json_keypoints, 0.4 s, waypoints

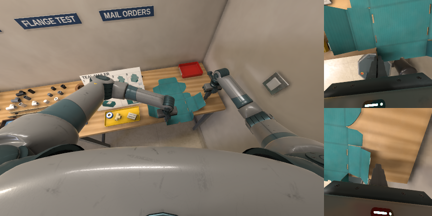R 610 -351 71, -1 2 -100, 21 -98 -2, 0. L 418 -28 47, 0 0 -100, 21 -98 0, 2. Base. Head 1 63. Camera 120 -1 832, 45 1 -89, 2 -100 0
{"right": {"points": [610.9, -353.4, 191.5, 607.8, -341.5, 71.7, 611.9, -361.1, 71.3]}, "left": {"points": [417.4, -27.7, 167.3, 420.0, -38.5, 47.3, 415.4, -17.2, 47.2]}, "base": [0.0, 0.0, 0.000], "head": [0.019, 1.095]}

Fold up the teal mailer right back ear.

{"right": {"points": [697.0, -309.5, 156.7, 694.4, -300.3, 36.7, 698.5, -319.9, 36.7]}, "left": {"points": [417.9, -27.3, 166.9, 420.3, -37.3, 47.0, 416.1, -17.7, 46.9]}}
